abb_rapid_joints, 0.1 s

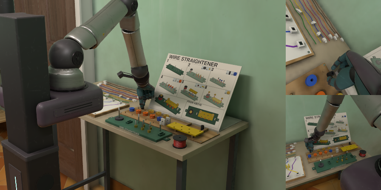R joints -9 64 9 87 -34 -7 15, 622 204 24, 0 0 -100, 86 51 0, 11, tips 15 29 124, 15 66 125, 6 43 74, -10 40 66, -22 39 60. Torso joints 767. Base. Camera -634 -1068 632, 67 68 -30, 71 -70 0
MoveAbsJ [-9.1,63.6,9.1,86.8,-34.1,-6.8,15.3], vmax, fine, tool0;
g_MoveTo 10.8;
Set_thumb [14.8,28.6,124.1];
Set_index [15.2,65.6,125.3];
Set_middle [6.2,43.1,74.1];
Set_ring [-9.9,40.1,66.1];
Set_little [-21.6,38.7,59.6];
Set_torso [767.3];
Set_base [0.0,0.0,0.0];

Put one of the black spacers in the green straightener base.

MoveAbsJ [-9.2,63.7,9.0,86.8,-34.1,-6.9,15.3], vmax, fine, tool0;
g_MoveTo 9.3;
Set_thumb [14.8,30.5,124.1];
Set_index [15.1,62.9,125.3];
Set_middle [6.1,43.3,74.3];
Set_ring [-10.0,40.2,65.7];
Set_little [-21.7,39.3,59.2];
